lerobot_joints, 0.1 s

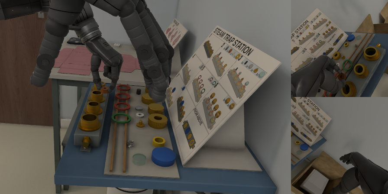R joints 106 60 -55 99 -101 104 -146, 472 -340 283, 0 0 -100, 100 0 0, 96, tips 15 -12 123, 21 106 124, 4 106 125, -13 107 122, -28 104 102. L joints 109 46 -96 116 73 -63 50, 481 107 86, 1 -1 -100, -89 45 -1, 9, tips 15 -29 124, 15 -62 125, 7 -44 64, -10 -41 57, -22 -41 51. Torso joints 247. Base. Camera 478 -603 386, 15 90 -41, 99 -12 11
{"right_j1.pos": 105.8, "right_j2.pos": 60.5, "right_j3.pos": -54.7, "right_j4.pos": 99.2, "right_j5.pos": -100.5, "right_j6.pos": 104.0, "right_j7.pos": -146.5, "right_grip.pos": 100, "right_thumb_x.pos": 15.0, "right_thumb_y.pos": -12.0, "right_thumb_z.pos": 123.1, "right_index_x.pos": 21.1, "right_index_y.pos": 105.7, "right_index_z.pos": 124.2, "right_middle_x.pos": 4.0, "right_middle_y.pos": 106.3, "right_middle_z.pos": 125.3, "right_ring_x.pos": -12.5, "right_ring_y.pos": 106.7, "right_ring_z.pos": 121.6, "right_little_x.pos": -28.1, "right_little_y.pos": 104.4, "right_little_z.pos": 102.2, "left_j1.pos": 108.6, "left_j2.pos": 46.2, "left_j3.pos": -96.1, "left_j4.pos": 116.3, "left_j5.pos": 72.8, "left_j6.pos": -62.7, "left_j7.pos": 49.6, "left_grip.pos": 9, "left_thumb_x.pos": 15.2, "left_thumb_y.pos": -28.8, "left_thumb_z.pos": 124.4, "left_index_x.pos": 15.3, "left_index_y.pos": -61.8, "left_index_z.pos": 125.4, "left_middle_x.pos": 6.9, "left_middle_y.pos": -44.0, "left_middle_z.pos": 63.5, "left_ring_x.pos": -9.7, "left_ring_y.pos": -41.0, "left_ring_z.pos": 56.7, "left_little_x.pos": -21.5, "left_little_y.pos": -40.9, "left_little_z.pos": 51.3, "t1.pos": 247.4, "forward.pos": 0.0, "left.pos": 0.0, "turn_left.pos": 0.0}

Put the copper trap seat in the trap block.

{"right_j1.pos": 106.0, "right_j2.pos": 60.3, "right_j3.pos": -54.7, "right_j4.pos": 98.9, "right_j5.pos": -100.6, "right_j6.pos": 104.2, "right_j7.pos": -146.6, "right_grip.pos": 100, "right_thumb_x.pos": 14.9, "right_thumb_y.pos": -12.0, "right_thumb_z.pos": 123.1, "right_index_x.pos": 21.1, "right_index_y.pos": 105.6, "right_index_z.pos": 124.3, "right_middle_x.pos": 3.9, "right_middle_y.pos": 106.3, "right_middle_z.pos": 125.3, "right_ring_x.pos": -12.6, "right_ring_y.pos": 106.7, "right_ring_z.pos": 121.6, "right_little_x.pos": -28.2, "right_little_y.pos": 104.3, "right_little_z.pos": 102.2, "left_j1.pos": 110.0, "left_j2.pos": 50.9, "left_j3.pos": -97.4, "left_j4.pos": 121.6, "left_j5.pos": 73.2, "left_j6.pos": -62.7, "left_j7.pos": 50.0, "left_grip.pos": 0, "left_thumb_x.pos": 15.9, "left_thumb_y.pos": -38.8, "left_thumb_z.pos": 121.5, "left_index_x.pos": 16.5, "left_index_y.pos": -52.2, "left_index_z.pos": 122.6, "left_middle_x.pos": 6.9, "left_middle_y.pos": -44.7, "left_middle_z.pos": 63.1, "left_ring_x.pos": -10.5, "left_ring_y.pos": -41.7, "left_ring_z.pos": 56.3, "left_little_x.pos": -21.2, "left_little_y.pos": -40.9, "left_little_z.pos": 51.0, "t1.pos": 246.0, "forward.pos": 0.1, "left.pos": 0.1, "turn_left.pos": 0.0}
